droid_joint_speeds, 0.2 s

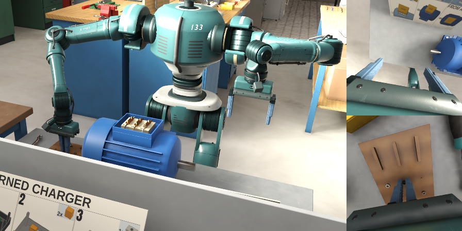R joints 55 72 -95 103 -112 56 -142, 347 -384 23, 0 0 -100, 0 -100 0, 9. L joints 108 73 -99 119 -81 94 -134, 378 316 325, 0 -1 -100, 0 -100 1, 110. Torso joints 458. Base. Camera 1507 409 850, -86 -26 -44, -31 95 5

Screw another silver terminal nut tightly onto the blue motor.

[0.07, 0.09, 0.05, 0.14, 0.03, 0.11, 0.01, 1.00, 0.00, 0.00, 0.00, 0.00, 0.00, 0.00, 0.00, 0.00, 0.000, 0.000, 0.000, 0.00]
